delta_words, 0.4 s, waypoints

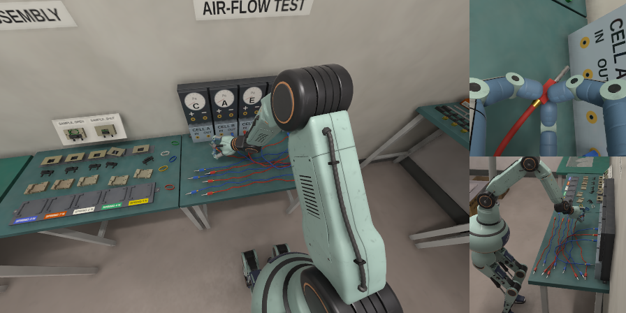R -102 618 506, -69 61 39, 28 -26 92, 9, tips 0 -14 133, 8 4 131, -12 8 133. Base. Head -10 54. Camera 693, 0 81 59, 100 0 0

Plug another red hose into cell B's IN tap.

R right 26 down 5 near 1 tipnear 2 cw 17 tipright 3 close 9t500507495i500500501m508491492 B500500500 E499499
